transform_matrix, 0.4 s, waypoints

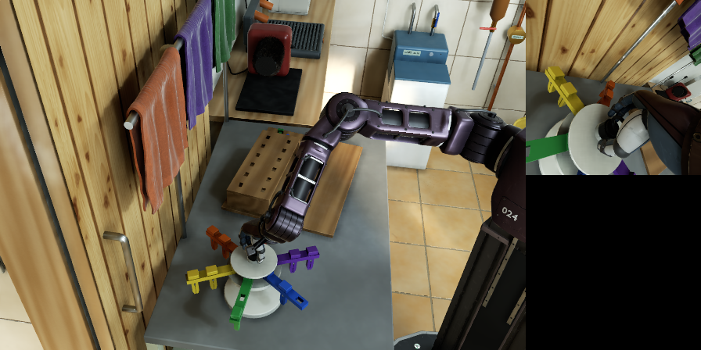R 514 -412 158, 0 -1 -100, -16 -99 1, 39, tips 12 13 104, 20 64 106, 6 64 105, -8 34 52, -18 33 46. Base. Camera 1052 212 1093, -51 -57 -65, -75 66 2
matrix: 0.988 -0.156 0.001 0.514 -0.156 -0.988 -0.009 -0.412 0.003 0.009 -1.000 0.158; gripper: 0.039; thumb: 0.012 0.013 0.104; index: 0.020 0.064 0.106; middle: 0.006 0.064 0.105; ring: -0.008 0.034 0.052; little: -0.018 0.033 0.046
base: 0.000 0.000 0.000

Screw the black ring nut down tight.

matrix: 0.903 0.431 -0.003 0.514 0.431 -0.903 -0.011 -0.411 -0.007 0.008 -1.000 0.157; gripper: 0.038; thumb: 0.013 0.014 0.104; index: 0.020 0.065 0.105; middle: 0.005 0.064 0.105; ring: -0.008 0.034 0.053; little: -0.018 0.033 0.047
base: -0.001 0.000 -0.001
